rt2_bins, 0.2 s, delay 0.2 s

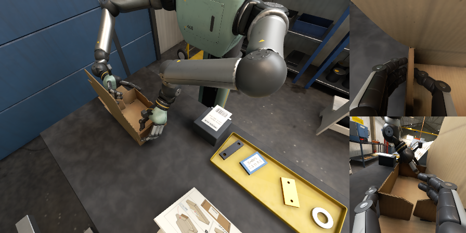R 516 -124 86, 2 100 -8, 97 0 25, 90, tips 0 -77 144, 23 30 147, 0 31 147, -23 51 146. L 587 94 42, 72 -2 -69, -3 -100 0, 8, tips 0 17 142, 23 -9 147, 0 -9 147, -23 -9 147. Base. Camera 707 421 632, -38 -42 -82, -69 72 -5

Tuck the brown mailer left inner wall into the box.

0 128 128 128 128 128 128 78 128 128 128 128 128 128 128 128 128 128 128 128 128 128 129 128 128 128 193 128 136 130 128 118 129 128 118 129 128 119 128 128 128 128
